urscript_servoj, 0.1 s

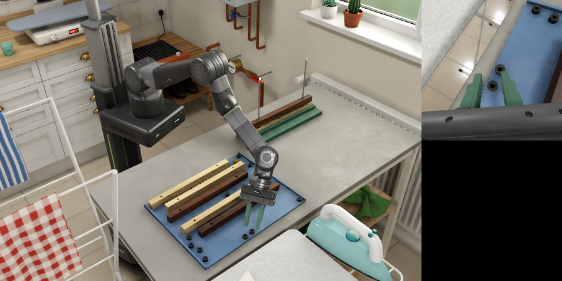R joints 9 74 54 -55 48 -76, 766 -291 49, 16 -65 -75, -97 -24 0, 27. Torso joints 509. Base. Camera 1261 -1156 1146, -48 64 -60, 82 57 -4
servoj([0.1605, 1.2880, 0.9500, -0.9658, 0.8431, -1.3189])
rq_move(191)
set_torso([0.509])
set_base([0.000, 0.000, 0.0000])

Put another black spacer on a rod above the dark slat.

servoj([0.1609, 1.3130, 0.9433, -0.9794, 0.8326, -1.2994])
set_base([0.000, 0.000, 0.0001])
